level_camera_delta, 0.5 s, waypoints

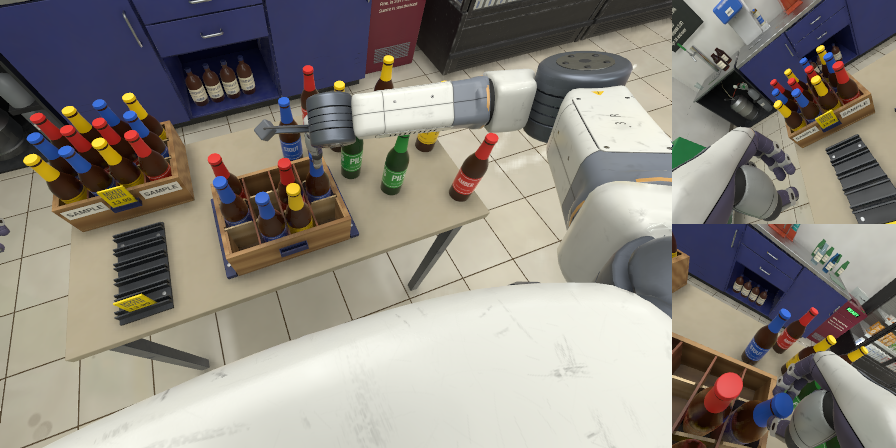R -44 521 465, -4 100 1, -14 -2 99, 20, tips 16 26 124, 25 62 125, 6 61 125, -10 43 56, -22 42 50. L -531 432 218, 0 100 0, 51 0 -86, 13, tips 15 -33 125, 24 -61 126, 7 -61 126, -10 -40 66, -21 -39 59. Base. Head -20 61. Camera 745, 0 87 49, 100 0 0

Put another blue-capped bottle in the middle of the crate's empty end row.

R500504496500500500519t500493500i500511500m500513500r500499503l500499503 L500500499t500499500i500501500m500500500l500500500 B500500500
